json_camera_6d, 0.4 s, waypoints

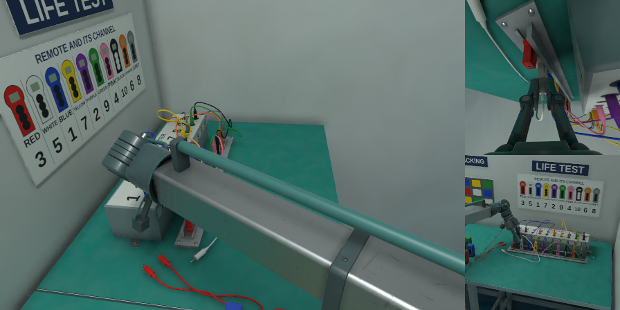R -98 98 712, 32 42 85, -87 -23 43, 10. Base. Camera 538, -4 -85 -53
{"arm": {"position": [-0.098, 0.098, 0.712], "rotation": [-0.375, 0.880, -0.291, -0.872, -0.228, 0.433], "gripper": 0.010}, "base": [0.000, 0.000, 0.000]}

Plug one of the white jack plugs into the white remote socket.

{"arm": {"position": [-0.098, 0.097, 0.710], "rotation": [-0.374, 0.881, -0.289, -0.872, -0.228, 0.433], "gripper": 0.023}, "base": [0.000, 0.000, 0.000]}
